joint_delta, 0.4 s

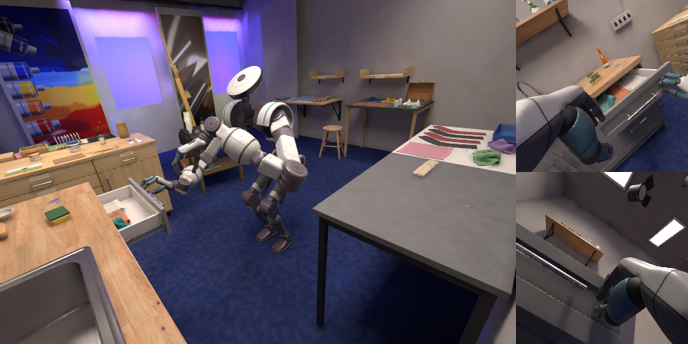R joints 59 38 -45 103 -81 -47 113, 854 -174 796, 98 2 -20, 20 1 98, 9, tips 21 43 153, 30 73 154, 6 72 155. L joints 95 50 -42 131 46 -89 49, 702 155 970, 24 -5 -97, -95 19 -24, 48, tips 22 -24 153, 30 -92 154, 6 -92 154. Torso joints 281. Base. Camera 1122 1210 1407, -58 -70 -41, -74 66 -8

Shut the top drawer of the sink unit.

R557461494405484531539502t500500500i500503501m500500500 L499500500499500502500499t500500500i500499500m500500500 B500500500
